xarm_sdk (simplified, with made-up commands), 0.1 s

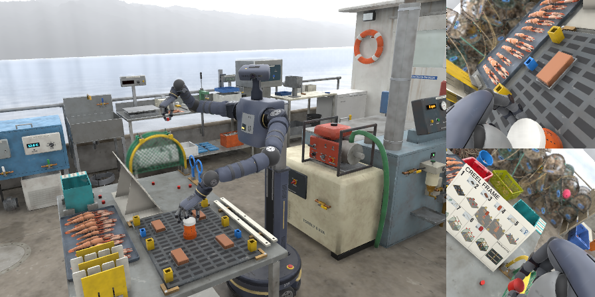R 500 -318 426, 0 0 -100, 100 9 0, 5, tips 15 33 124, 15 61 125, 7 45 64, -10 41 58, -22 41 52. L 702 360 95, 1 -2 -100, -95 31 -2, 52, tips 15 -11 124, 24 -78 125, 6 -79 125, -10 -43 56, -22 -42 51. Base. Camera 1231 1576 829, -49 -82 -29, -85 52 -3
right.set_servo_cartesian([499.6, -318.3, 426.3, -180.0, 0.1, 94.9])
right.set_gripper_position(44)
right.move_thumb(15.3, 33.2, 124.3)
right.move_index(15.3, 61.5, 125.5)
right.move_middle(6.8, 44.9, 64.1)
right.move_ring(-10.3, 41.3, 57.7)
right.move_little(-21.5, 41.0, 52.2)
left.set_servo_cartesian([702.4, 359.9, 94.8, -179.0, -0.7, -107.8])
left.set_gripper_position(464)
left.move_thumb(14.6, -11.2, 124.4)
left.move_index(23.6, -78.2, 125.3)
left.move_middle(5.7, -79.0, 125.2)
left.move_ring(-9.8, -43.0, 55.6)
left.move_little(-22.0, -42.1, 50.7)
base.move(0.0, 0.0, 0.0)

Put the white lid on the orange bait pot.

right.set_servo_cartesian([500.5, -319.1, 425.7, -180.0, 0.1, 94.9])
right.set_gripper_position(0)
right.move_thumb(15.1, 40.6, 122.4)
right.move_index(16.3, 53.7, 123.4)
right.move_middle(6.8, 44.9, 64.0)
right.move_ring(-10.5, 41.5, 57.6)
right.move_little(-20.7, 40.1, 52.6)
left.set_servo_cartesian([704.6, 358.4, 91.8, -179.1, -0.8, -107.9])
left.set_gripper_position(335)
left.move_thumb(16.1, -26.5, 122.5)
left.move_index(22.9, -70.2, 124.3)
left.move_middle(6.5, -71.1, 123.1)
left.move_ring(-9.9, -42.4, 55.9)
left.move_little(-21.2, -41.3, 51.4)
